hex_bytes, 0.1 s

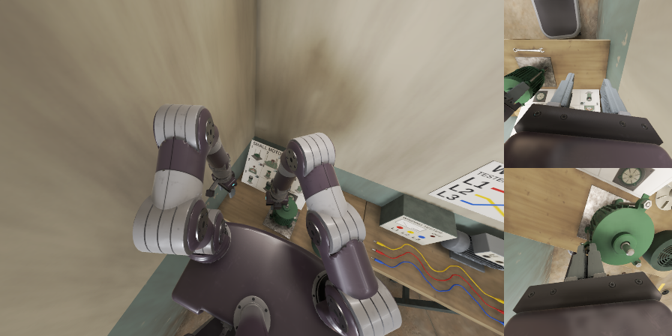R 110 789 310, 0 100 0, 100 0 2, 9. L -112 688 345, 0 100 0, -78 0 62, 50. Base. Camera 986, 0 83 56, 100 0 0

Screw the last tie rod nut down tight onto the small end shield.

8057FB80F800800800FFF80080080080080080076B800800800
